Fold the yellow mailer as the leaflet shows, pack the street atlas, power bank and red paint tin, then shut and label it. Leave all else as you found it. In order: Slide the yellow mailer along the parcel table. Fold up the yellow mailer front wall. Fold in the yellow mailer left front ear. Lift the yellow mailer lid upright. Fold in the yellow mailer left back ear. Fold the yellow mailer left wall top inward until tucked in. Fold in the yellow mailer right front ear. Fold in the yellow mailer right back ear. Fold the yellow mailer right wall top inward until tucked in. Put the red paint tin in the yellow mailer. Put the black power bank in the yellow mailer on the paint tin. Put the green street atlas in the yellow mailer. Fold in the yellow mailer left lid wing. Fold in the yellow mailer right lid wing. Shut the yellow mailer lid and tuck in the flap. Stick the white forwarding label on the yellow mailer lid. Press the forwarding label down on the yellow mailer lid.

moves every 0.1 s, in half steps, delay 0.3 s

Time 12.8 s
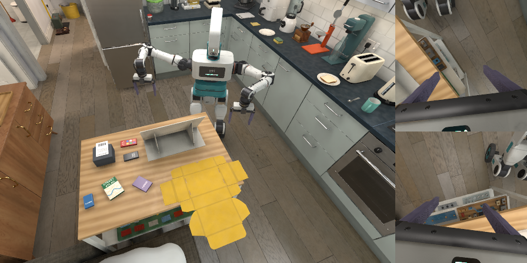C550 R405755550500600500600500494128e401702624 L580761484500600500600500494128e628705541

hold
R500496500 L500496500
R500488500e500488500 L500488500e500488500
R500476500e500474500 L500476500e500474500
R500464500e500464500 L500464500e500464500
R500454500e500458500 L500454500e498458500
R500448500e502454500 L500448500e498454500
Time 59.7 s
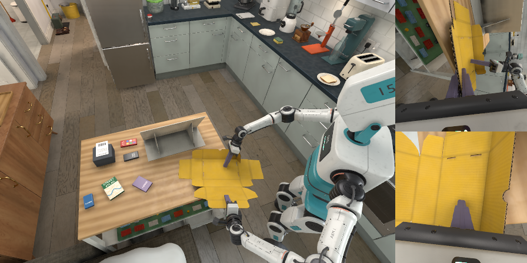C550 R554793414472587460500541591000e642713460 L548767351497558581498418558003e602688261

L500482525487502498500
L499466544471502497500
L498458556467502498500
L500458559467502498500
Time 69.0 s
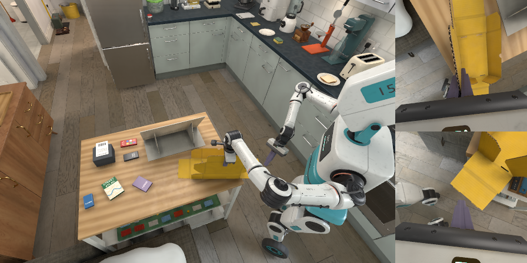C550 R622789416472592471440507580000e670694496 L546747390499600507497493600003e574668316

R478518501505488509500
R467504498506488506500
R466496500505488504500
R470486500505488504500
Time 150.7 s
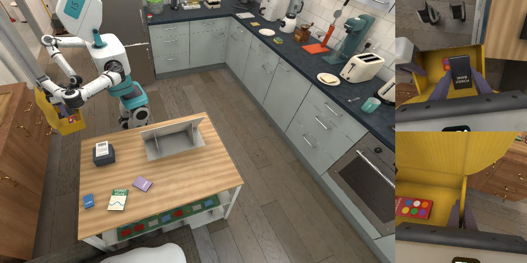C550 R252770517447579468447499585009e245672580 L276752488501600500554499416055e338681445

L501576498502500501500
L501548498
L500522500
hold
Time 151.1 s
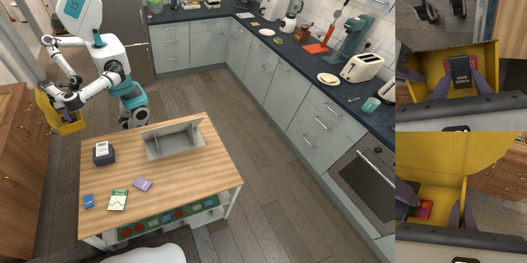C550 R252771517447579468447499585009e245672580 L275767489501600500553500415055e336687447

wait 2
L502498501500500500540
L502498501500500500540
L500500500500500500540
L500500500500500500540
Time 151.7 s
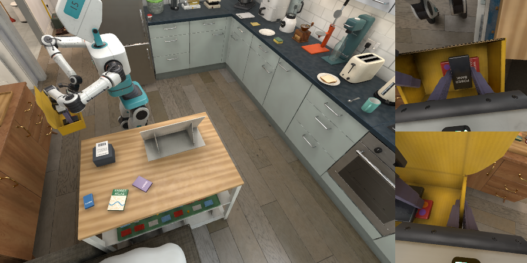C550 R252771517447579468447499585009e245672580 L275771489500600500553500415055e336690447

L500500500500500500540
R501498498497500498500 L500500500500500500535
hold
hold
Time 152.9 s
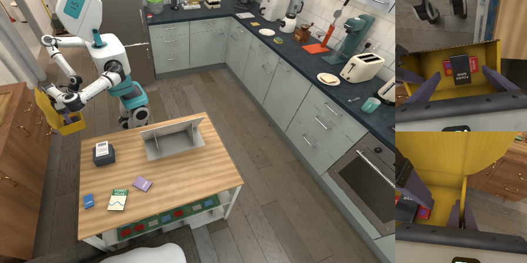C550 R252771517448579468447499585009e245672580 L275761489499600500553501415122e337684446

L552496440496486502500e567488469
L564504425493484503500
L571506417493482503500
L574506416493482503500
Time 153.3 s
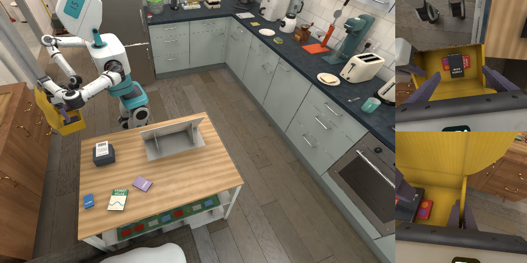C550 R252771517448579468447499585009e245672580 L280753484499600499556499417122e342681443

L574506416492482502500
L572506415492482502500
L572508415492482502500
L574508416492482502500
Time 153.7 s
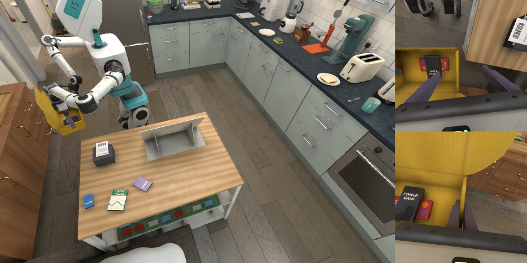C550 R252771517448579468447499585009e245672580 L294754467496600494566498425122e363681436

L574506416492482502500
L574506416493482503500
L574506416493482503500
L572506415491482504500
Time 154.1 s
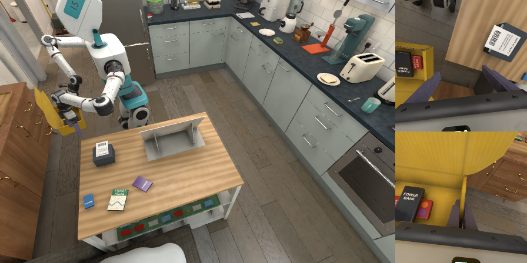C550 R252771517448579468447499585009e245672580 L310755448495599488576496435122e385683435

L572506415491482504500
L574506416492482502500
L574506416492482502500
L572504415492482505500
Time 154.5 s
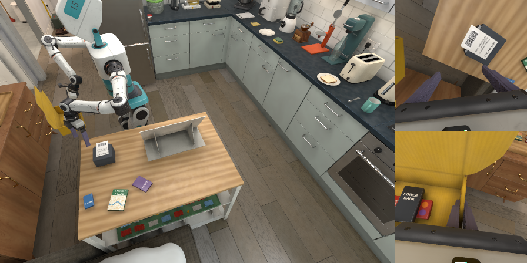C550 R252771517448579468447499585009e245672580 L326756429494598482584495446122e405685440

L574506416492482505500
Re497502505 L574506416492482502500e536508525
L572506415492482502500
L571504417491482504500
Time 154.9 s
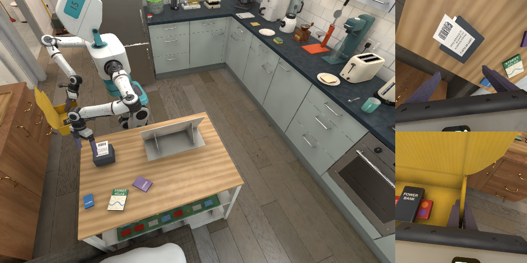C550 R252771517448579468447499585009e245672580 L342758411494597476591495459122e418685446

L576506418491482504500
L574504416492482505500
L574506416493482503500
L574506416492482502500e499504502
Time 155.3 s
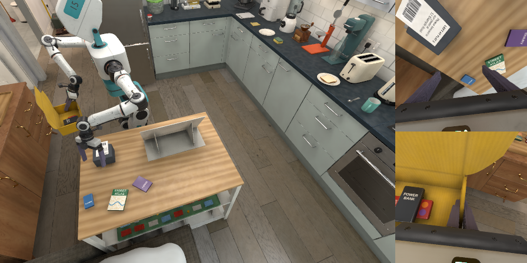C550 R252771517448579468447499585009e245672581 L358759392496595470596495472122e425686451

L574506416491482504500e497506498
L571506417491482504500e490504494
L569512421491482504500
L562524428493484503500
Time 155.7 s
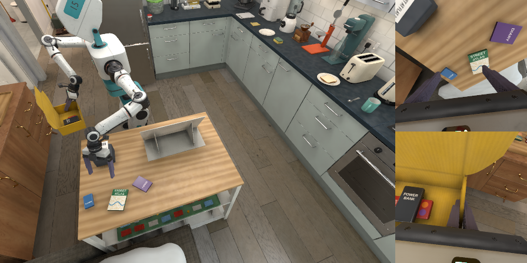C550 R252771517448579468447499585009e245672581 L374761373497593465599497485122e427686452

L545542448494488501500
L520558475
L505550492
L500524500
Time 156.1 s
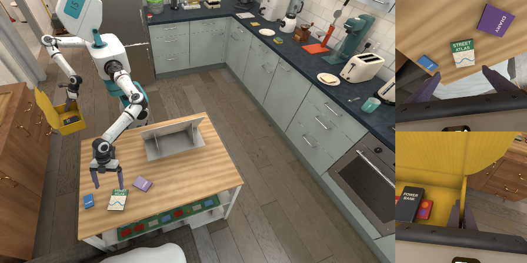C550 R252771517448579468447499585009e245672581 L390764356500591460600500499122e423687449

L499504502
hold
hold
hold
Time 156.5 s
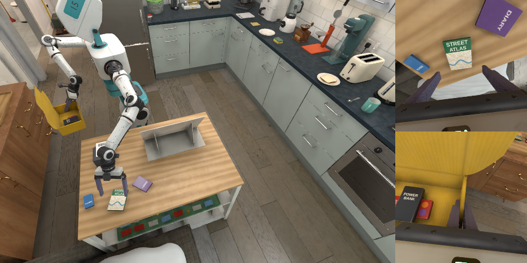C550 R252771517448579468447499585009e245672581 L393773352501591458600500501122e419687447

hold
L497500501
hold
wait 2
L502536501
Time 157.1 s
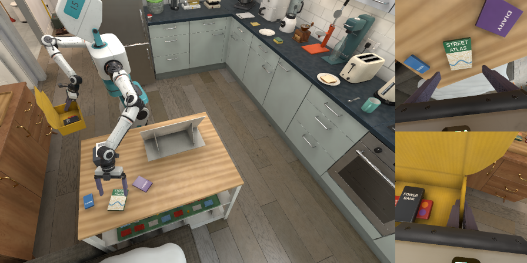C550 R252771517448579468447499585009e245672581 L392773353501591458600500501122e419687447

L501568503
R501498498 L499574502
L499564502
L499552502
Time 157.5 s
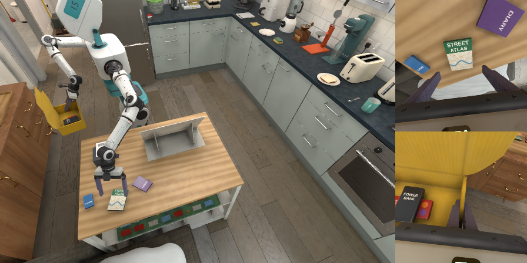C550 R252771517448579468447499585009e245672581 L392776353501591458600500501122e418687446

L500538500
L500520500
L502506501
hold
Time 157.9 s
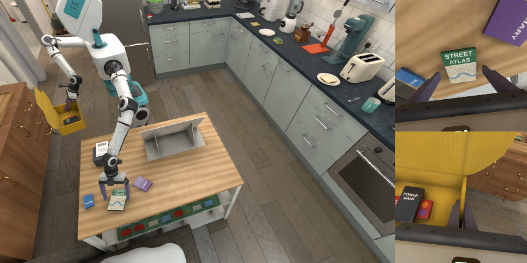C550 R252771517448579468447499585009e245672581 L392791353501591458600500501122e411689442

hold
L500500500500500500460
L500500500500500500460
L500500500500500500460
L500500500500500500460
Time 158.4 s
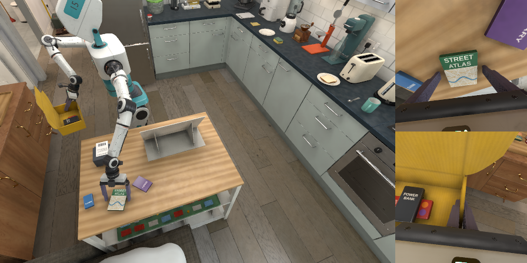C550 R252771517448579468447499585009e245672580 L392793353501591458600500501122e409690441

L500498500500500500460
L500500500500500500490
L500500500500500500490
L500498500500500500490
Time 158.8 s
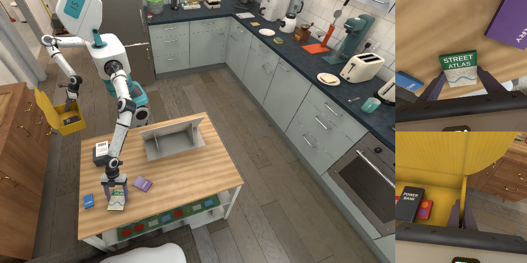C550 R252771517448579468447499585009e245672580 L392793353501591458600500501089e409690441

L500492500
L500454500
L499410502
L502390501
L502398501
L500438500
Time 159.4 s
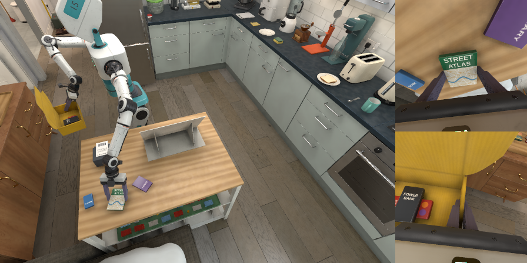C550 R252771517448579468447499585009e245672580 L392790353501591458600500501089e412689442

L500478500
hold
hold
L492454505
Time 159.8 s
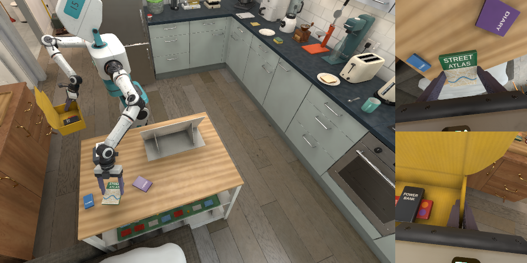C550 R252771517447579468447499585009e245672580 L392770353501591458600500501089e421686448

L484412514500504500500
L468408532500510500500e528502523
L449428548500514500500e526506523
L431456561500518500500e522506518
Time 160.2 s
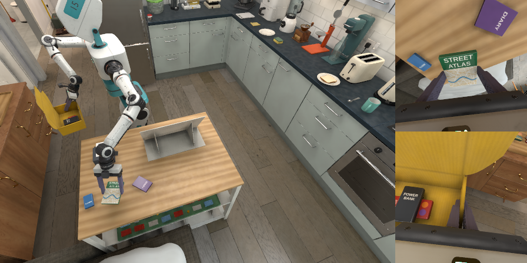C550 R252771517448579468447499585009e245672580 L392766353501591458600500501089e422686448

L420480570500520500500e518504516
L417492575502522501500
L417496575502522501500
L419498576502522501500
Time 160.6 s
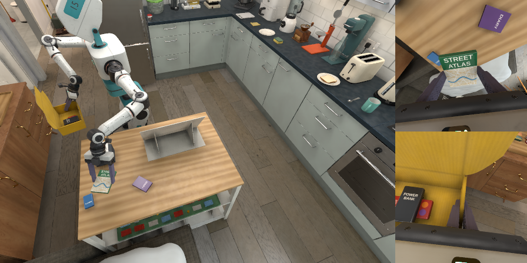C550 R252771517447579468447499585009e245672580 L381750363497591458600500491089e428687453

L418498578502524501500
L419498579502524501500
L421498580502522501500e488502493
L421498580502522501500e484506488
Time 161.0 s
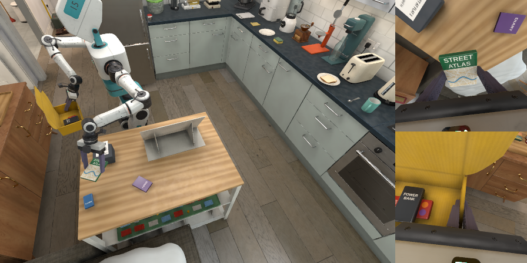C550 R252771517447579468447499585009e245672580 L364749380490590459597499475089e429686454

L424498580500522500500
L426498581500520500500
L426498584502520501500
L430498586502520501500
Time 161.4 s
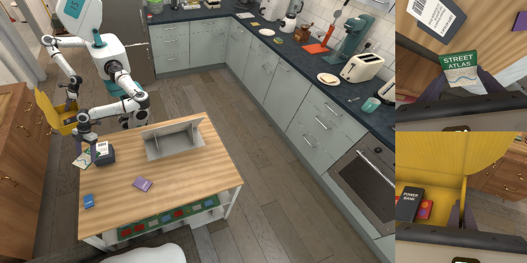C550 R252771517447579468447499585009e245672580 L344748399482591462590500457089e426687452

L430496586502520501500
L431496587500522500500
L433498588500522500500
L433496588502520501500
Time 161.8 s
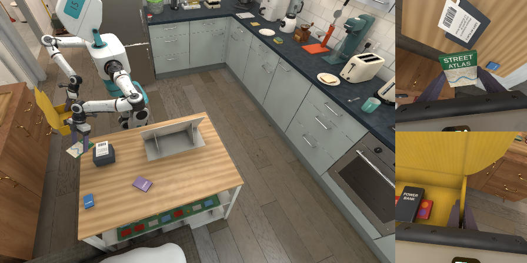C550 R252771517447579468447499585009e245672580 L330748415477591464584500446089e421686448

L435496589502520501500
Re496500507 L435498589500520500500e418488472
L435498589500520500500e410486474
L433496588502520501500e406488481
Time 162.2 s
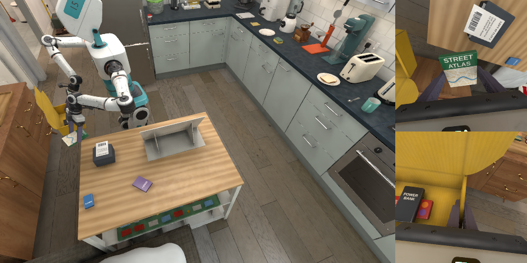C550 R252771517447579468447499585009e245672580 L315747435472591468574500433089e408685441

L435498589502518501500e400490487
L433496588500516500500
L431498587500516500500
L431498584502512501500
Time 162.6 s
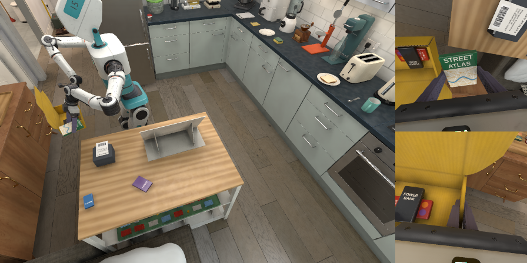C550 R252771517447579468447499585009e245672580 L301747454468591473564500423089e388682435

L435498577502508501500
L460498548
L487500518
L502498501501502503500
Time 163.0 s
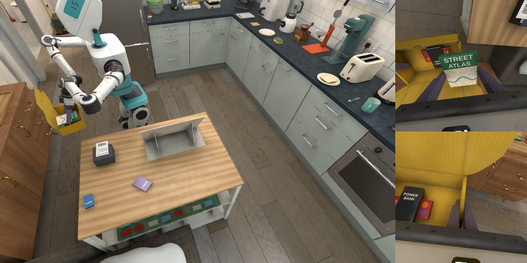C550 R252771517447579468447499585009e245672580 L286747473465591477555499416089e363681436

L503498499
hold
R499496502 L499496502
R494480513 L493482515
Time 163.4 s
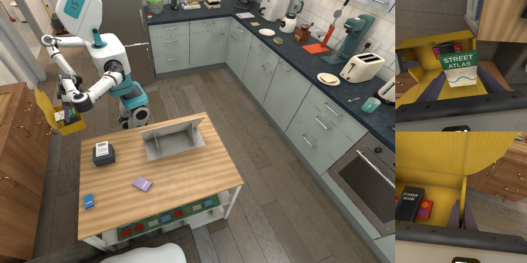C550 R252771517448579468447499585009e245672581 L281747480464591478553500415089e354681438

R487464528 L485466528
R481460538e488462549 L482462540500498500500e456472522
R477466544497498498500 L480466547
R473476547498496499500 L477476552500496500500
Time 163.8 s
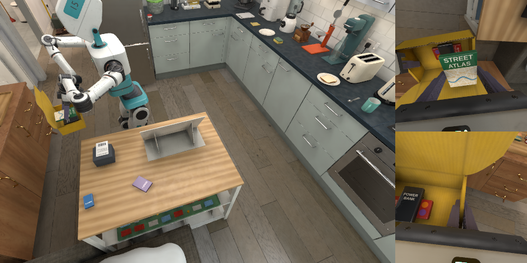C550 R251768519448579468447499585009e244669585 L280744482464591478553500415089e351679439

R471484550498496499500e483494576 L475484555500496500500
R470488552498496499500e478516595 L475488558500496500500
R469488549497496501500e480530599 L477488556501496503500
R481492530e490524565 L485492535
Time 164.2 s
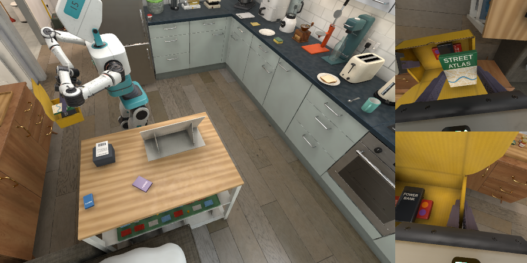C550 R247762527448579466445500584009e242664595 L276738491465591477555500416089e342675444

Re497510524 L495498511500498500500
hold
R501498498
hold
